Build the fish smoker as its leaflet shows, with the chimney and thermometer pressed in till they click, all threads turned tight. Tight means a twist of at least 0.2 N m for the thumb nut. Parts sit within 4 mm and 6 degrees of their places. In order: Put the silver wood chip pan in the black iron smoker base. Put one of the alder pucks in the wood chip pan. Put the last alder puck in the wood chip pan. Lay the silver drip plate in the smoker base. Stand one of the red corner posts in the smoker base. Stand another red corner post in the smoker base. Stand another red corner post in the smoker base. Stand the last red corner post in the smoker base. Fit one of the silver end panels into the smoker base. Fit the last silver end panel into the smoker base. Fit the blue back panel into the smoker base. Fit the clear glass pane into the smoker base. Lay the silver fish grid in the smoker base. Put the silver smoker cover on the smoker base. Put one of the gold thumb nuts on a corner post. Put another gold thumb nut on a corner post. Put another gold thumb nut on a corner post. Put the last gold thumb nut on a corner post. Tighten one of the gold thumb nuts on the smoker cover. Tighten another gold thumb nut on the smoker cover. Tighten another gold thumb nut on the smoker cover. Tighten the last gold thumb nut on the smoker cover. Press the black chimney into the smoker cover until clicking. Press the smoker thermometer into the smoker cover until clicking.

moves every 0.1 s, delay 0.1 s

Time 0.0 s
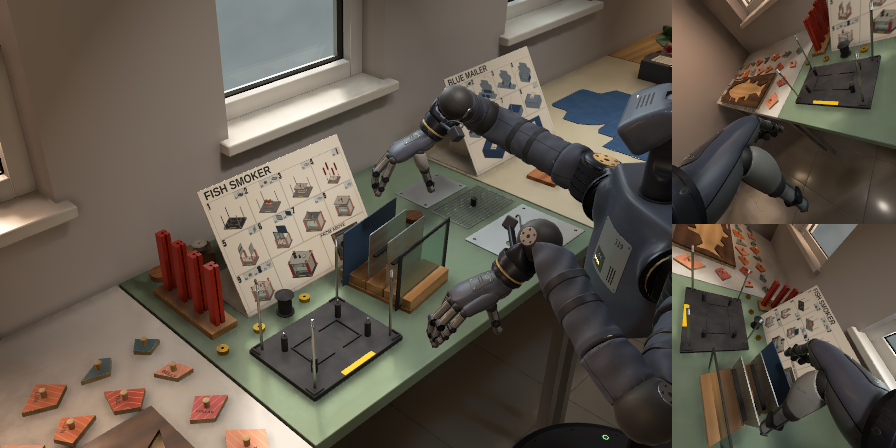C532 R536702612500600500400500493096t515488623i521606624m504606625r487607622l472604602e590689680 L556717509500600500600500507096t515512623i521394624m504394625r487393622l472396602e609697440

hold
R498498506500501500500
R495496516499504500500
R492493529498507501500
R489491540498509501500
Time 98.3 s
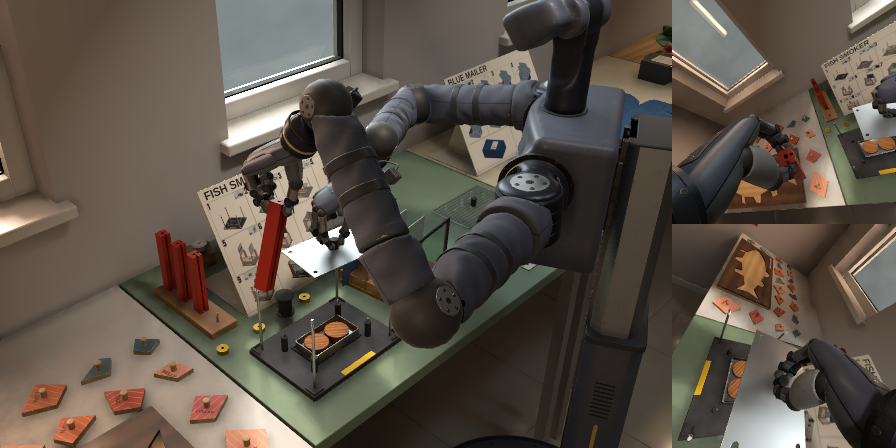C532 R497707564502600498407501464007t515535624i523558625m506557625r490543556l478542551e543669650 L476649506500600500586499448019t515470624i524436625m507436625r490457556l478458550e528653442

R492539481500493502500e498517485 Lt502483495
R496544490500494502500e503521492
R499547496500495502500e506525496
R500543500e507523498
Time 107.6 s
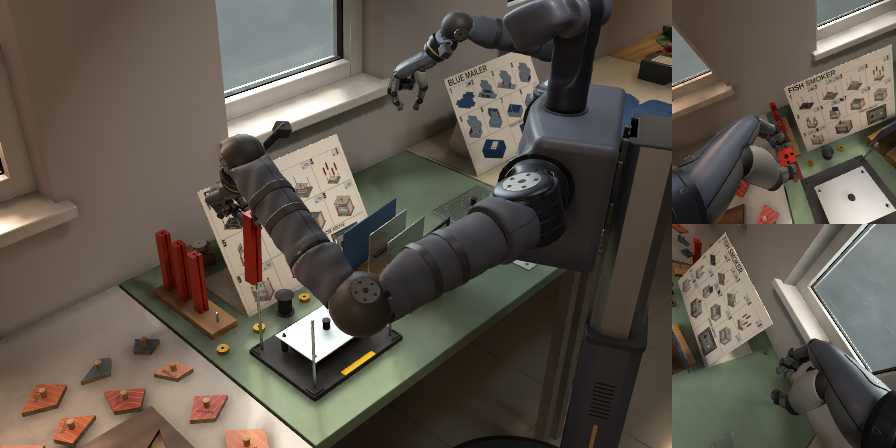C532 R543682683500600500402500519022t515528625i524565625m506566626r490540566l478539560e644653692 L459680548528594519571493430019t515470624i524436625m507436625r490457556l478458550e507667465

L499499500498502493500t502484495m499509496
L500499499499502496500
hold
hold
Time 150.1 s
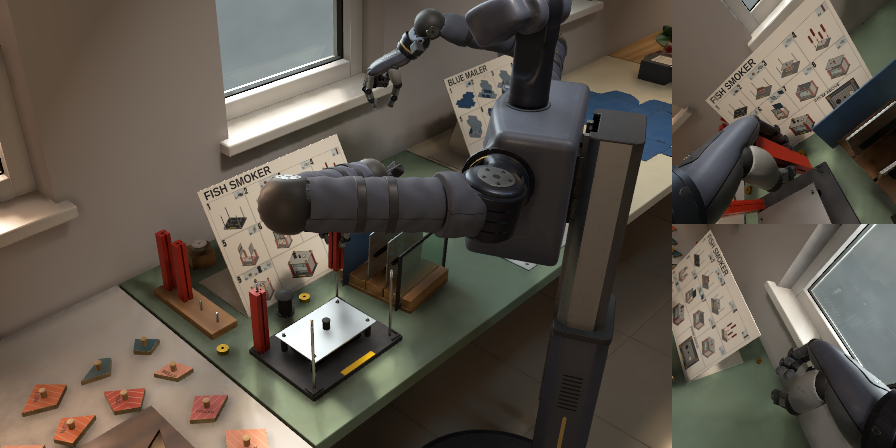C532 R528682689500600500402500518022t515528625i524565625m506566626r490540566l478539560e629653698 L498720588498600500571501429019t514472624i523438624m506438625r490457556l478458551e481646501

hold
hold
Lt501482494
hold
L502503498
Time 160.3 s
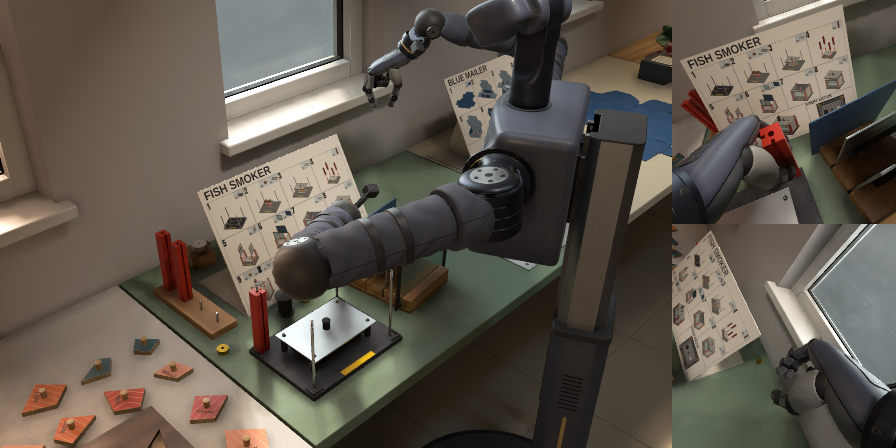C532 R528682689500600500402500518022t515528625i524565625m506566626r490540566l478539560e629653698 L498730587526593527572500430019t513471624i523438625m506438625r490457556l478458551e486663481

L501505499
L501505499e499499501
L501505499
L501505499
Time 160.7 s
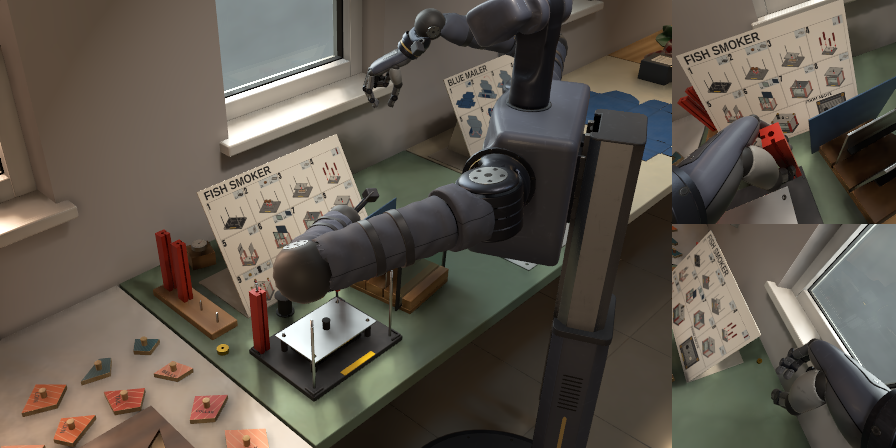C532 R528682689500600500402500518022t515528625i524565625m506566626r490540566l478539560e629653698 L498732587527593527572499430019t513471624i523438625m506438625r490457556l478458551e486664481

L502506499
L502506499t501484496
L501505498
L501505498
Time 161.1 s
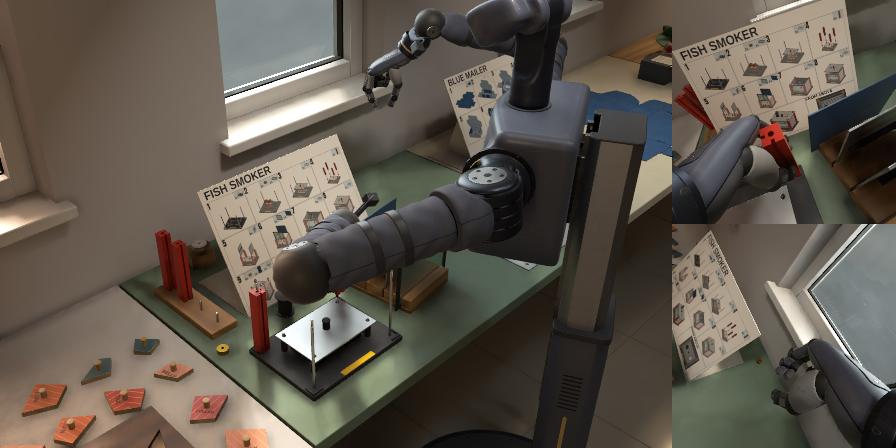C532 R528682689500600500402500518022t515528625i524565625m506566626r490540566l478539560e629653698 L498735587526593527572499430019t513471624i523437625m506438625r490457556l478458551e486666482

L501506498
L502506499
L502506499
L501505498
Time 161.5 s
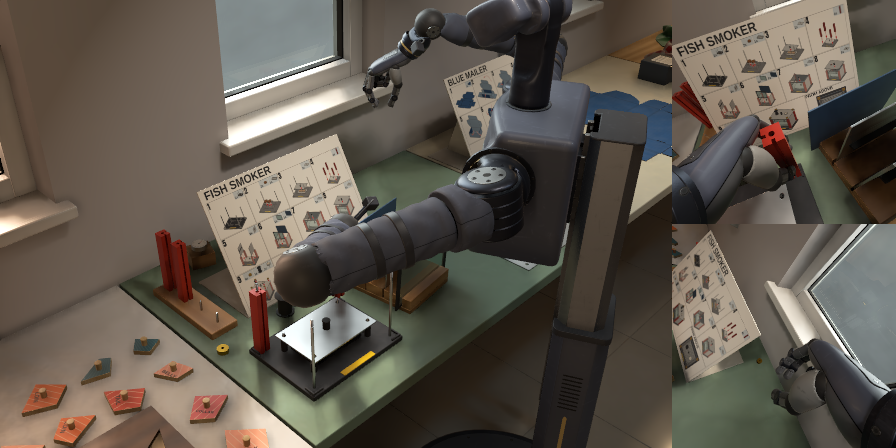C532 R528682689500600500402500518022t515528625i524565625m506566626r490540566l478539560e629653698 L498737587526593527572499430019t513471625i523437625m506438625r490457556l478458551e487667482

L501505498
L502506498
L502506499
L501506499
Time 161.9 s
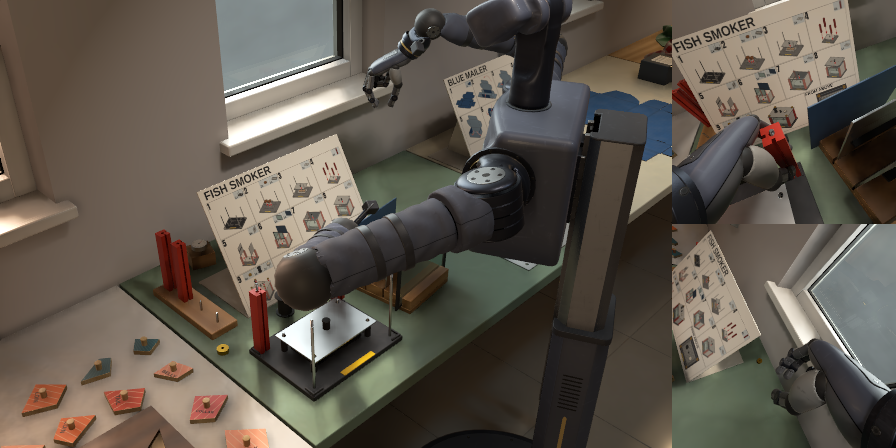C532 R528682689500600500402500518022t515528625i524565625m506566626r490540566l478539560e629653698 L498739587526593527572500430019t513471625i523437625m506438625r490457556l478458551e487669482

L501505498
L501504498
L501504498
L502505499
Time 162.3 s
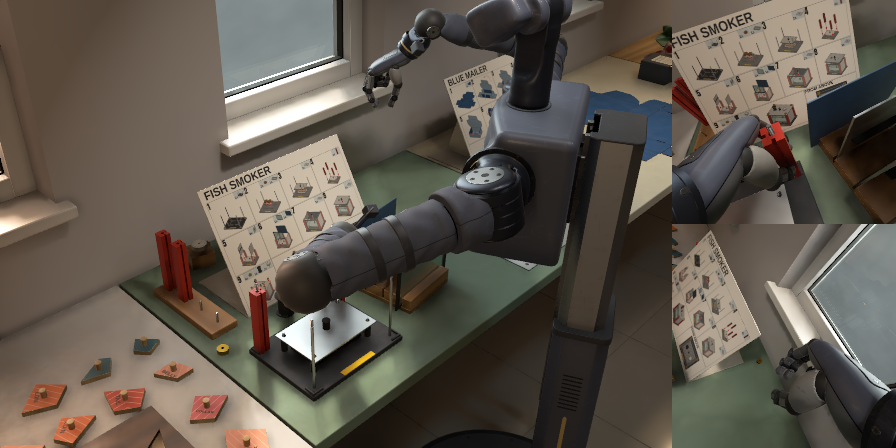C532 R528682689500600500402500518022t515528625i524565625m506566626r490540566l478539560e629653698 L498741587526593527572500430019t513471625i523437625m506438625r490457556l478458551e487670482

L502505499t500484495
L501504498
L501503498
hold
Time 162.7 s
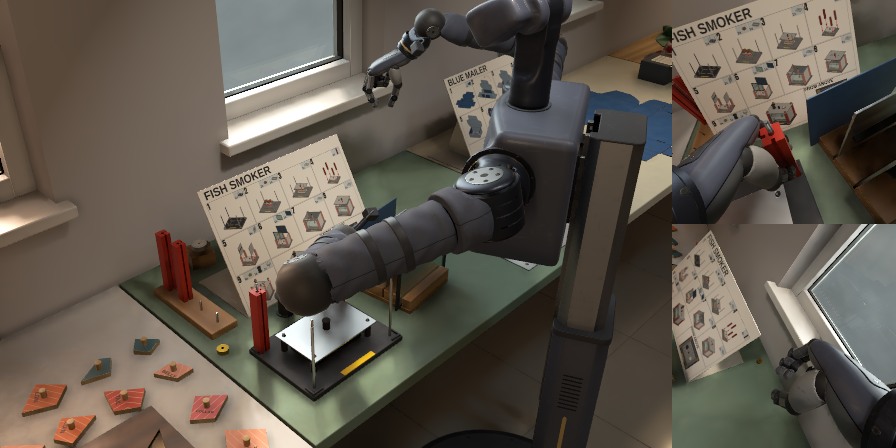C532 R528682689500600500402500518022t515528625i524565625m506566626r490540566l478539560e629653698 L498743587526593527572500430019t513471624i523437625m506438625r490457556l478458551e487671482

L501503498
hold
hold
L500499499500500500500
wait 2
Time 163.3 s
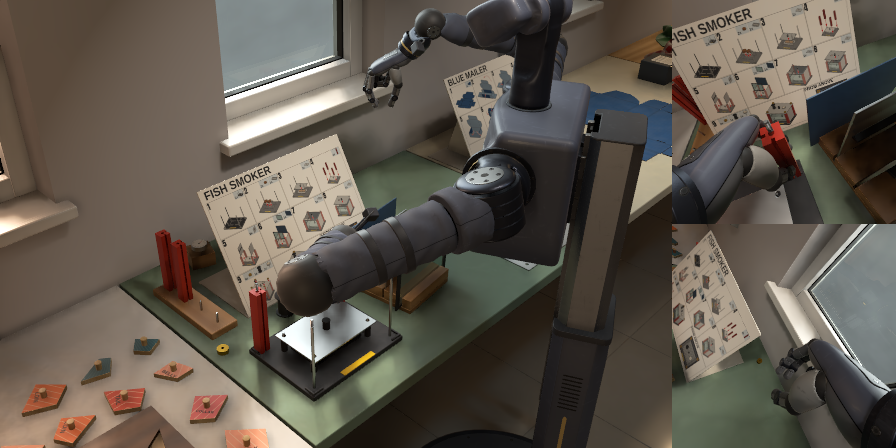C532 R528682689500600500402500518022t515528625i524565625m506566626r490540566l478539560e629653698 L498743587526593527572500430019t513471624i523437625m506438625r490457556l478458551e487671482

hold
hold
Li499508498m500511496
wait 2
Lt500489497i499506498m500508497
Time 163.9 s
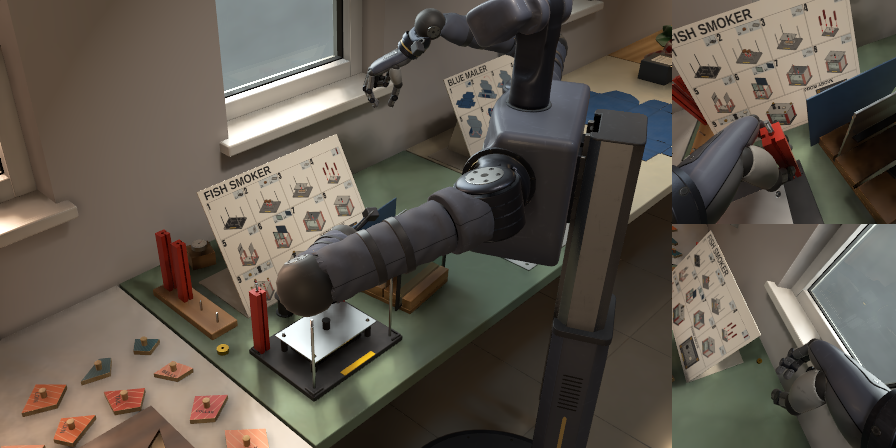C532 R528682689500600500402500518022t515528625i524565625m506566626r490540566l478539560e629653698 L498743587526593527572500430019t513471624i523438625m506437625r490457556l478458551e487672482

L501502499t500497499i500502499m500503499
L501504498499500500500t500501500i500499500m500499500
Lt500502500i500497500m499498500
L501503499t500504500i500497500m499497500
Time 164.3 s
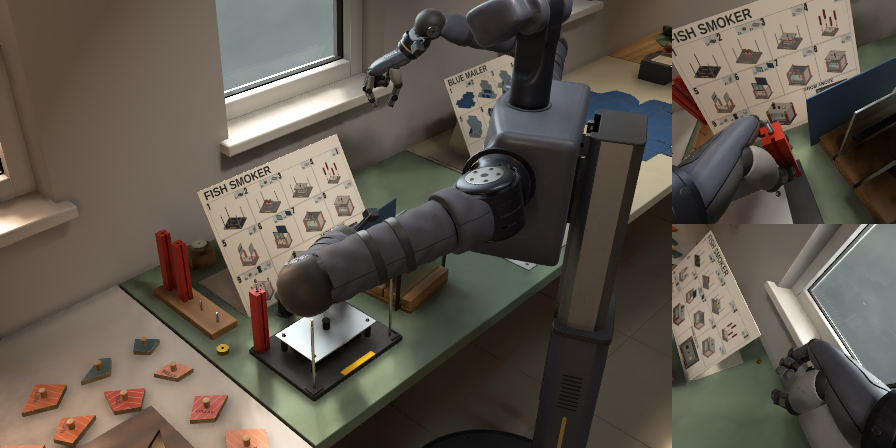C532 R528682689500600500402500518022t515528625i524565625m506566626r490540566l478539560e629653698 L498743587526593527572500430021t513472624i524436625m507436626r490457556l478458551e487672482

Lt500505500i500496500m500496500
Lt501508500i500490500m500490499r500501502l500501501
Lt502506500i500492500r500502506l501502505
Li500495500m500495500r500502504l501503505
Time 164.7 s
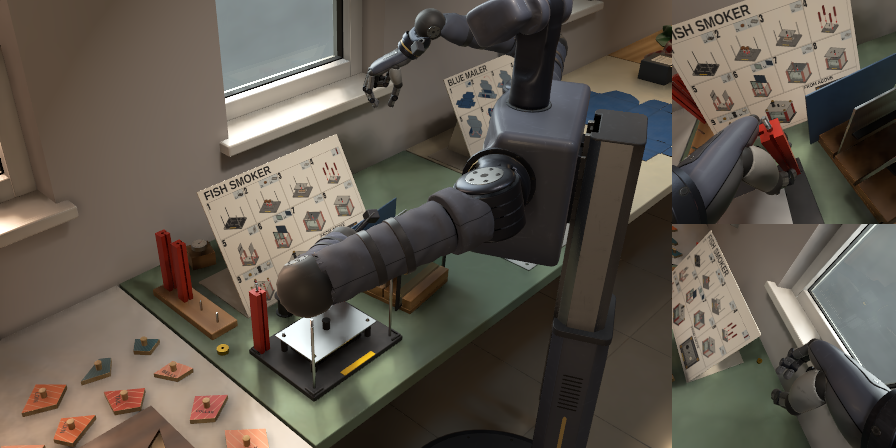C532 R528682689500600500402500518022t515528625i524565625m506566626r490540566l478539560e629653698 L498744587526593526572499430032t513477624i524430625m506430625r490457556l478458551e487672482

Lr500502506l501502506
Lt501500500r500501505
Ll500500503
hold
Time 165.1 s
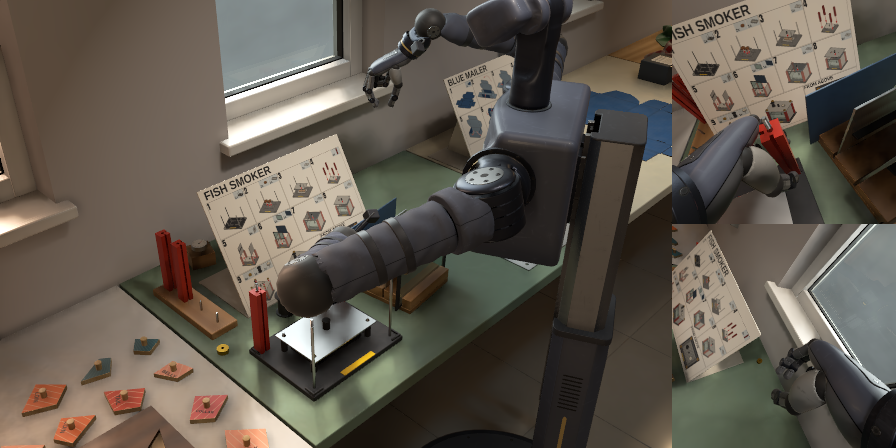C532 R528682689500600500402500518022t515528625i524565625m506566626r490540566l478539560e629653698 L498744587526593526572499430041t514481624i524425625m506425625r490460563l479461557e487672482

L500499500r500500501l500500501
Lr500500501
hold
hold
L500498499
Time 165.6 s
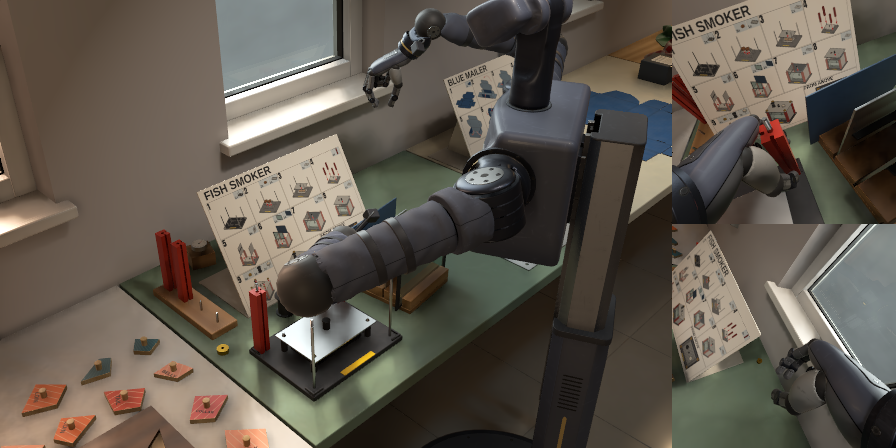C532 R528682689500600500402500518022t515528625i524565625m506566626r490540566l478539560e629653698 L498744587526593526572499430041t515481624i524425625m506425625r490460566l479461559e487672482

L499495498
L498492497
L497489497
L495484495
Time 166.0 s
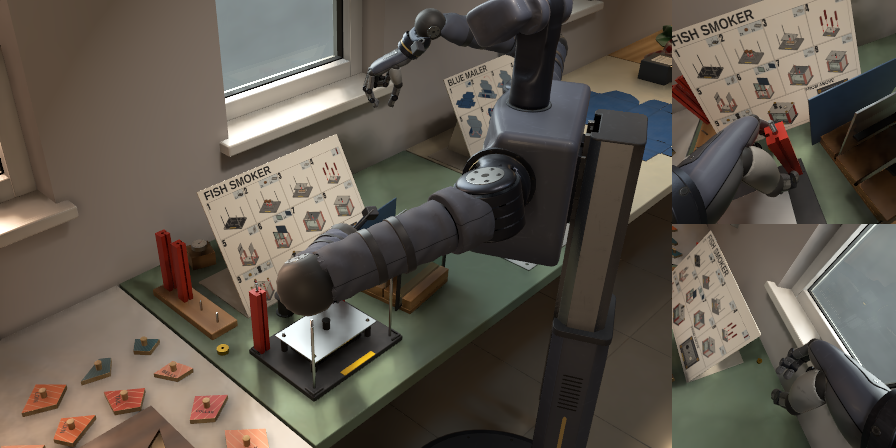C532 R528682689500600500402500518022t515528625i524565625m506566626r490540566l478539560e629653698 L498741586526593526572499430041t515481624i524425625m506425625r490460566l479461559e487670481

L493480493
L492476492
L492473492e503476488
L491473491e504476490
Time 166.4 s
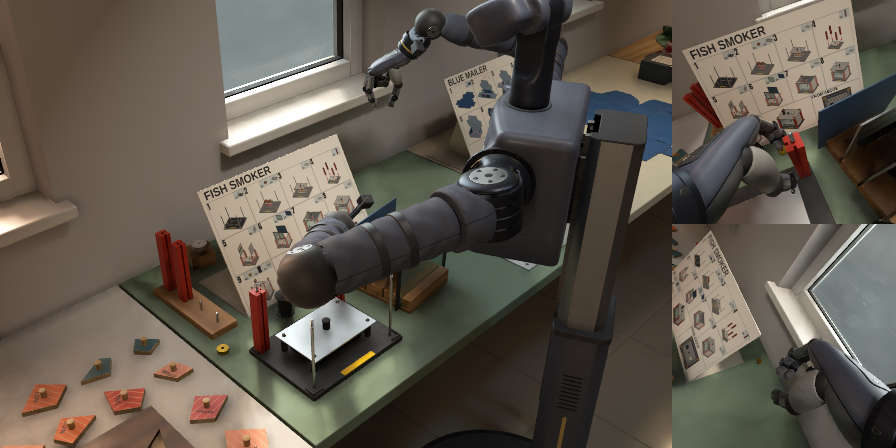C532 R528682689500600500402500518022t515528625i524565625m506566626r490540566l478539560e629653698 L494732583526593526572499430041t515481624i524425625m506425625r490460566l479461559e488664477

L492475492e504478490
L494478493500500499500
L494482494
L497491497
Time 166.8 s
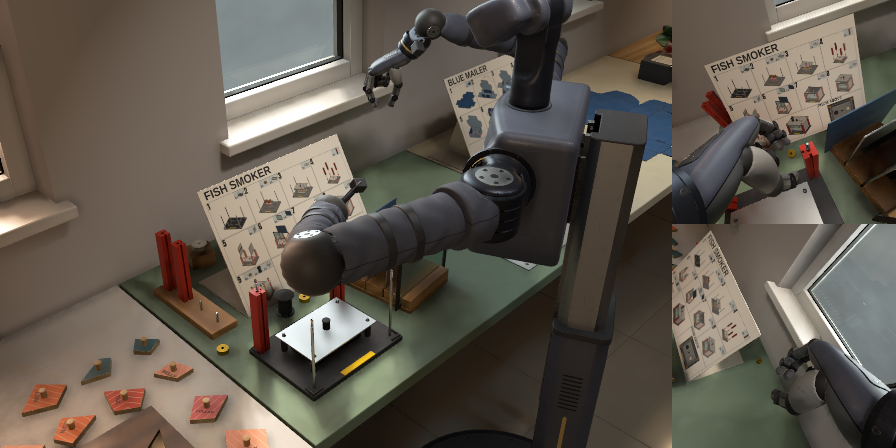C532 R528682689500600500402500518022t515528625i524565625m506566626r490540566l478539560e629653698 L491721580527593526572499431041t515481624i524425625m506425625r490460566l479461559e490655473

hold
hold
hold
hold
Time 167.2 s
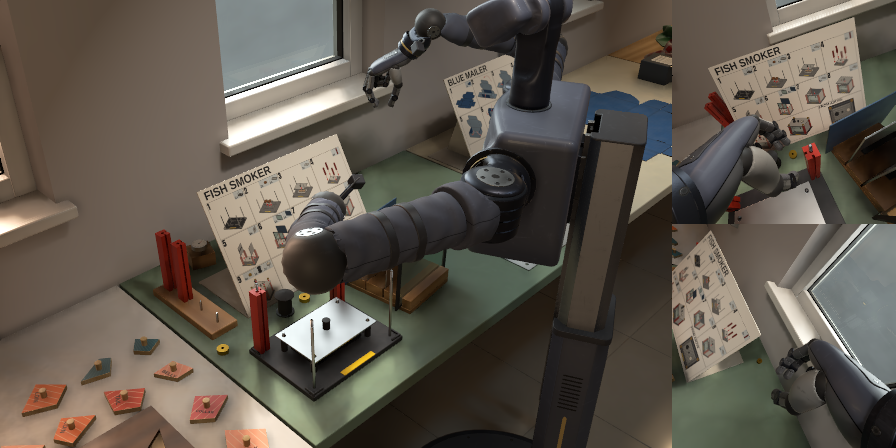C532 R528682689500600500402500518022t515528625i524565625m506566626r490540566l478539560e629653698 L491720579527593526572499430041t515481624i524425625m506425625r490460566l479461559e491653472

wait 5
L500501500
hold
hold
L500498500
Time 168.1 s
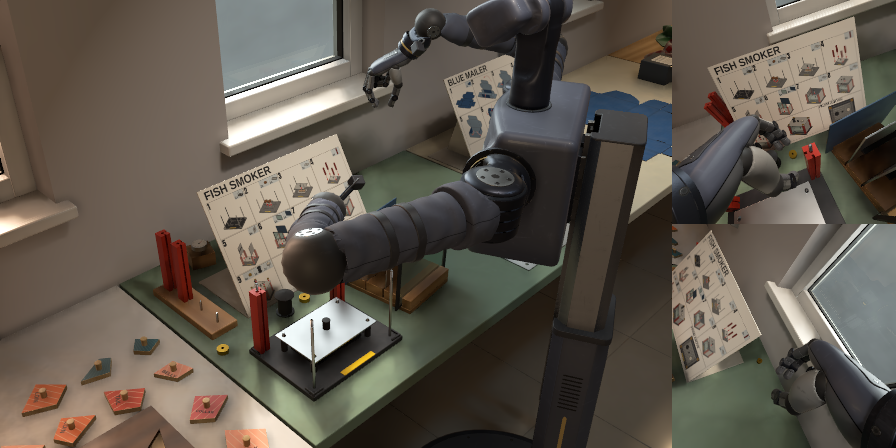C532 R528682689500600500402500518022t515528625i524565625m506566626r490540566l478539560e629653698 L491720579527593526572499430041t515481624i524425625m506425625r490460566l479461559e491653472

L500492500
L499486500500499500500
L494487500499496500500
L486492502499492501500
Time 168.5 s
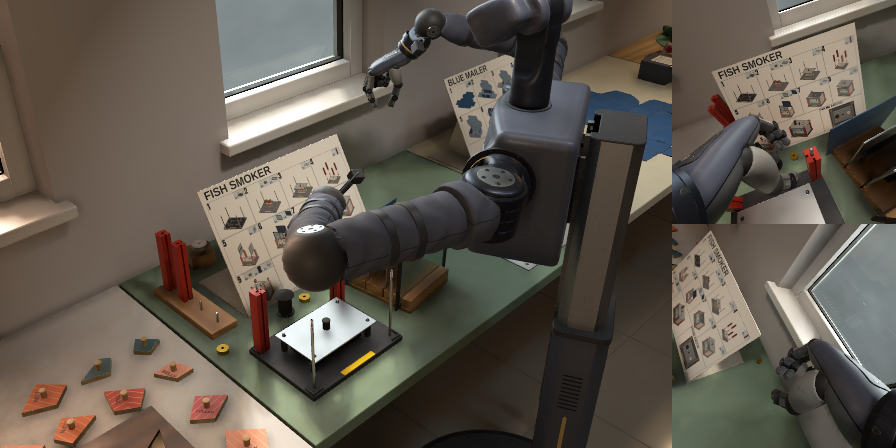C532 R528682689500600500402500518022t515528625i524565625m506566626r490540566l478539560e629653698 L490716579526593527573499431041t515481624i524425625m506425625r490460566l479461559e491651471

L474496504499486501500
L463500503498481501500e493498514
L453500502497475501500
L447498501496471501500
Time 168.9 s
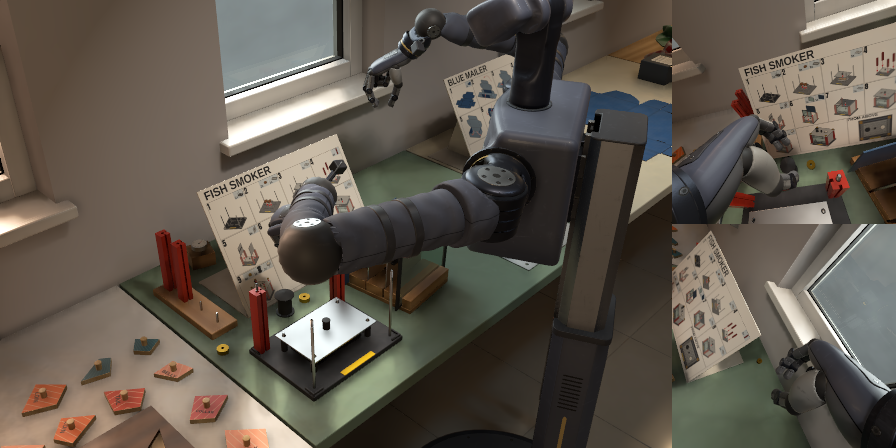C532 R528682689500600500402500518022t515528625i524565625m506566626r490540566l478539560e629653698 L477715581519594529587498450041t515481624i524425625m506425625r490460566l479461559e490651474

L444495499496470501500
L442492497496470501500e490494525
L441491495496469500500e490491528
L442490496496469500500e490491532
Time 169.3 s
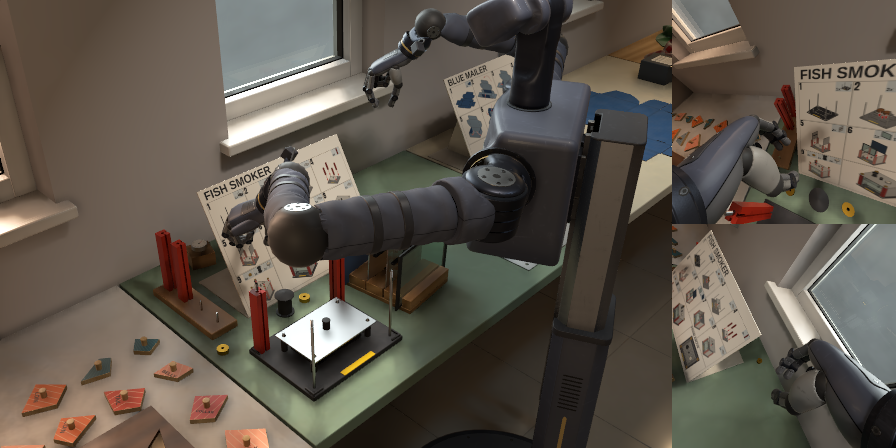C532 R528682689500600500402500518022t515528625i524565625m506566626r490540566l478539560e629653698 L452713580505596529600497494041t515481624i524425625m506425625r490460566l479461559e485649484

L445491501496469500500
L447495506495470500500
L453501514495471500500
L460507520495473500500
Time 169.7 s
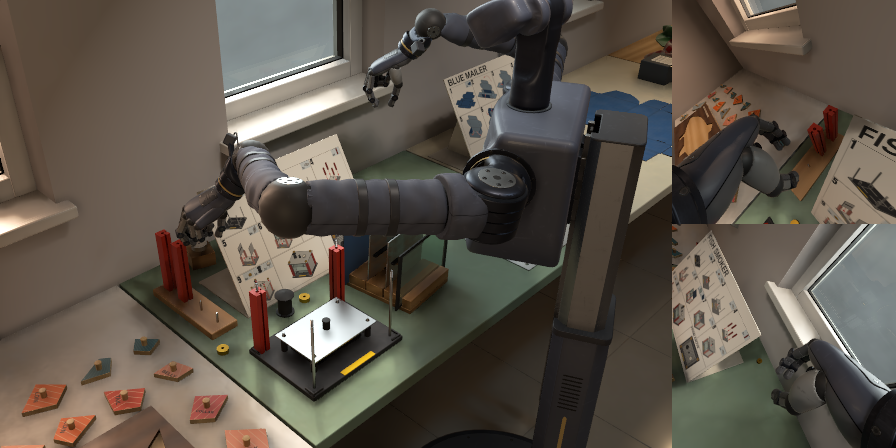C532 R528682689500600500402500518022t515528625i524565625m506566626r490540566l478539560e629653698 L427710580494597523592497539041t515481624i524425625m506425625r490460566l479461559e481647501

L469509524496478500500e500510565
L477510523496482500500e505512563
L484508517497487500500e507511551
L490507512498492500500
